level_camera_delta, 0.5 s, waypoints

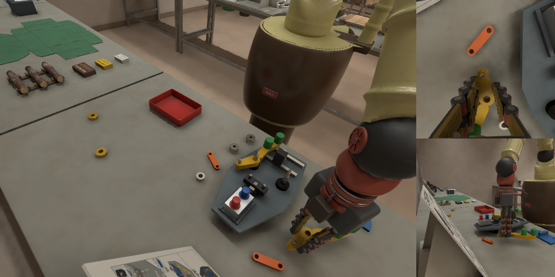R 239 455 187, 0 100 0, -41 0 91, 25. Base. Camera 504, 6 70 71, 100 -8 0

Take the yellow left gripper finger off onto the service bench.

R501510496499504500488
